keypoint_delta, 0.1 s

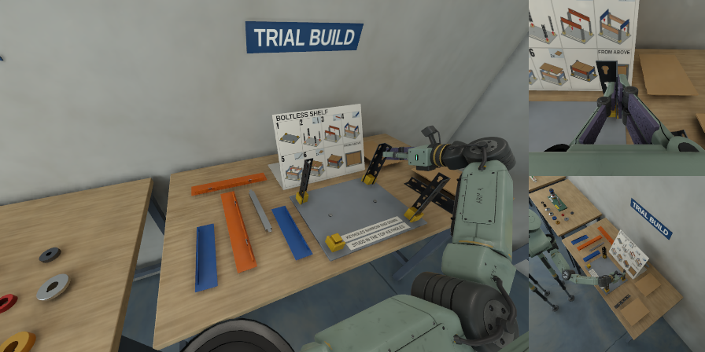R 460 346 556, -28 49 83, 94 -1 33, 2. Base. Head -20 39. Camera 508, 0 63 78, 100 0 0

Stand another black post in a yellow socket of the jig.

R500503501504501501495501498 B500500500
